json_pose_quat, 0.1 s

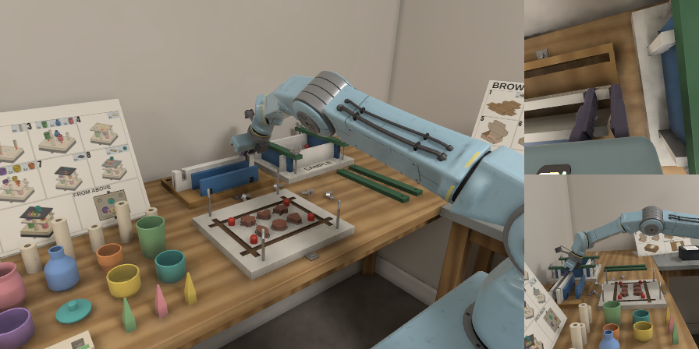R 867 -64 861, 56 1 -83, 1 -100 0, 19. Camera -42 525 1251, 75 -53 -39, -58 -82 -1
{"arm": {"position": [0.867, -0.064, 0.861], "rotation": [0.002, -0.956, -0.004, -0.292], "gripper": 0.019}}

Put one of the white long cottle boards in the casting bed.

{"arm": {"position": [0.866, -0.064, 0.857]}}
